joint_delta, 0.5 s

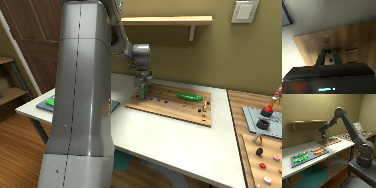R joints -17 47 67 0 65 -66, 644 112 28, 0 -1 -100, 99 -12 0, 24. Torso joints 338. Base. Camera 67 -121 421, 78 34 -53, 38 -93 -3

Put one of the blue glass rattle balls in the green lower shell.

R500501499500501500485 B500500500
